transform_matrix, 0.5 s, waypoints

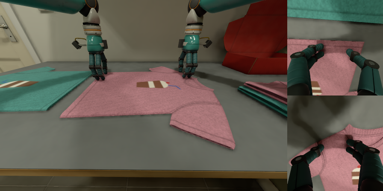R 632 -188 22, 1 1 -100, -100 -4 -1, 57, tips 0 -38 145, 12 36 146, -12 36 146. L 608 184 20, -1 0 -100, 100 5 -1, 58, tips 0 38 145, 12 -37 146, -12 -37 146. Base. Head 0 31. Camera 189 0 161, 85 0 -52, 0 -100 0
right matrix: 0.045 -0.999 0.007 0.632 -0.999 -0.044 0.006 -0.188 -0.006 -0.007 -1.000 0.022; gripper: 0.057; thumb: 0.000 -0.038 0.145; index: 0.012 0.036 0.146; middle: -0.012 0.036 0.146
left matrix: -0.050 0.999 -0.006 0.608 0.999 0.050 -0.004 0.184 -0.004 -0.006 -1.000 0.020; gripper: 0.058; thumb: 0.000 0.038 0.145; index: 0.012 -0.037 0.146; middle: -0.012 -0.037 0.146
base: 0.000 0.000 0.000
head: 0.000 0.549

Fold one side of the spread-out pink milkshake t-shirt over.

right matrix: 0.045 -0.999 0.007 0.632 -0.999 -0.044 0.007 -0.188 -0.006 -0.008 -1.000 0.014; thumb: 0.000 -0.039 0.146; index: 0.012 0.037 0.146; middle: -0.012 0.037 0.146
left matrix: -0.050 0.999 -0.005 0.608 0.999 0.050 -0.004 0.184 -0.004 -0.005 -1.000 0.014
head: -0.002 0.548
